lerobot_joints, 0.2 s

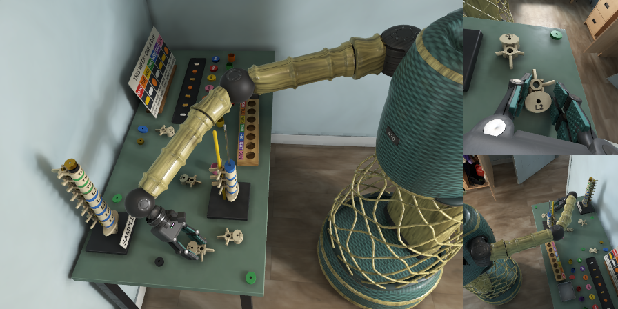R joints 83 16 81 55 -50 -86 -105, 845 41 34, -49 42 -76, 65 76 0, 44. Torso joints 569. Base. Camera 800 554 1063, -13 -63 -77, -96 28 -7
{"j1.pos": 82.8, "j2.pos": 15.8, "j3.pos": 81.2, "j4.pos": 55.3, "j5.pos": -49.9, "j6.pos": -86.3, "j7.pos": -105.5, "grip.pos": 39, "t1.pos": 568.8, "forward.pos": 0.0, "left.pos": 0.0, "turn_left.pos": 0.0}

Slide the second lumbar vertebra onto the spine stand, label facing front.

{"j1.pos": 82.8, "j2.pos": 15.8, "j3.pos": 81.2, "j4.pos": 55.3, "j5.pos": -49.9, "j6.pos": -86.3, "j7.pos": -105.5, "grip.pos": 30, "t1.pos": 568.8, "forward.pos": 0.0, "left.pos": 0.0, "turn_left.pos": 0.0}
